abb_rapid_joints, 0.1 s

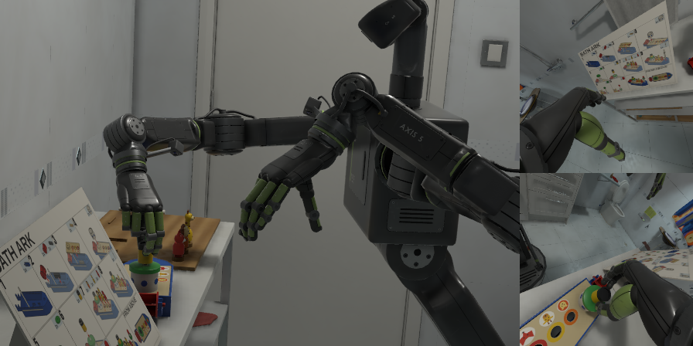R joints 83 8 -77 59 111 -78 -63, 508 64 129, 0 1 -100, -37 93 1, 34, tips 15 22 125, 24 71 125, 7 71 125, -10 40 66, -21 39 59. L joints 97 104 -61 138 86 -94 52, 296 402 267, -1 0 -100, -94 -35 0, 96, tips 15 12 123, 21 -106 124, 4 -106 125, -13 -107 122, -28 -104 102. Torso joints 413. Base. Camera 456 1646 613, -10 -97 -21, -99 8 6
T_ROB_R: MoveAbsJ [82.9,7.6,-77.3,59.0,110.7,-78.1,-63.5], vmax, fine, tool0;
T_ROB_R: g_MoveTo 33.8;
T_ROB_R: Set_thumb [14.9,22.3,124.5];
T_ROB_R: Set_index [23.7,71.3,125.3];
T_ROB_R: Set_middle [6.6,70.9,125.3];
T_ROB_R: Set_ring [-9.8,40.0,66.1];
T_ROB_R: Set_little [-21.4,39.0,59.5];
T_ROB_L: MoveAbsJ [97.3,103.8,-60.6,138.1,86.0,-93.9,51.9], vmax, fine, tool0;
T_ROB_L: g_MoveTo 96.0;
T_ROB_L: Set_thumb [15.0,12.0,123.1];
T_ROB_L: Set_index [21.1,-105.6,124.2];
T_ROB_L: Set_middle [4.0,-106.2,125.3];
T_ROB_L: Set_ring [-12.5,-106.9,121.5];
T_ROB_L: Set_little [-28.1,-104.4,102.2];
Set_torso [412.9];
Set_base [0.0,0.0,0.0];

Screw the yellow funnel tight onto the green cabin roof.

T_ROB_R: g_MoveTo 25.4;
T_ROB_R: Set_thumb [14.9,26.7,124.5];
T_ROB_R: Set_index [23.7,66.4,125.3];
T_ROB_R: Set_middle [6.6,66.0,125.3];
T_ROB_R: Set_ring [-9.8,40.0,66.3];
T_ROB_R: Set_little [-20.9,38.9,59.1];
